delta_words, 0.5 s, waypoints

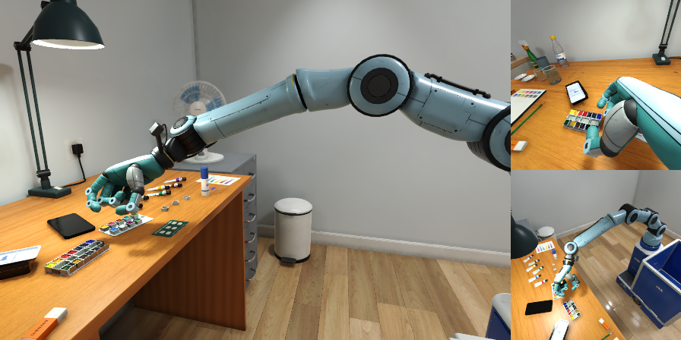R -327 252 597, -19 73 -66, -96 0 27, 27, tips 20 25 128, 19 87 129, 7 52 88, -12 48 78, -26 46 71. Camera 328, 0 25 97, 100 1 0

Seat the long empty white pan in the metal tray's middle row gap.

R right 28 up 19 away 16 tipnear 6 tipleft 2 open 1t500500500i500500500m500500500l500500500
